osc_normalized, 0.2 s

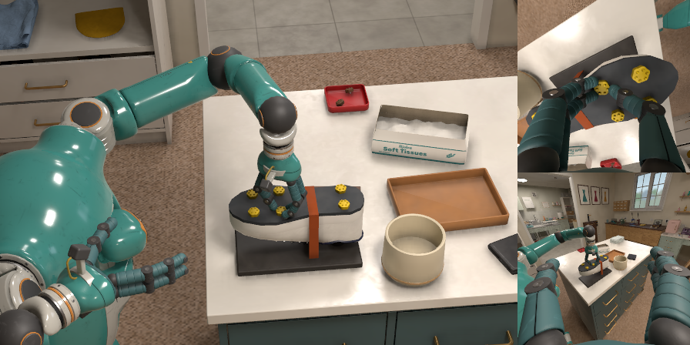R 283 -250 450, 54 84 -7, 84 -54 1, 126, tips 0 -75 146, 12 74 147, -12 74 147. L 442 165 160, 0 0 -100, -95 31 0, 14, tips 0 16 145, 12 -15 146, -12 -15 146. Base. Camera 603 -1137 1364, -12 75 -65, 99 12 -4

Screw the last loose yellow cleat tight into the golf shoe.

[0.000, 0.000, 0.000, 0.000, 0.000, 0.000, -1.00, 0.000, 0.000, 0.000, 0.000, 0.000, 0.000, 0.000, 0.000, 0.000, -0.002, 0.001, -0.002, 0.000, 0.000, -0.594, 1.00, 0.000, 0.000, 0.000, 0.000, 0.000, 0.000, 0.000, 0.000, 0.000, 0.000, 0.000, 0.000]
